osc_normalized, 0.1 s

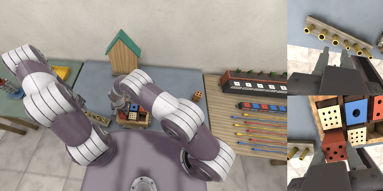R 313 181 963, 0 0 -100, 0 -100 0, 50. L 300 438 978, 0 0 -100, 0 -100 0, 30. Base. Camera 8 11 1756, 49 5 -87, 11 -99 0

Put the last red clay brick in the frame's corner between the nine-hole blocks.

[0.000, 0.000, 0.000, 0.000, 0.000, 0.000, 0.20, 0.000, 0.000, 0.000, 0.000, 0.000, 0.000, 0.35, 0.000, 0.000, 0.000]
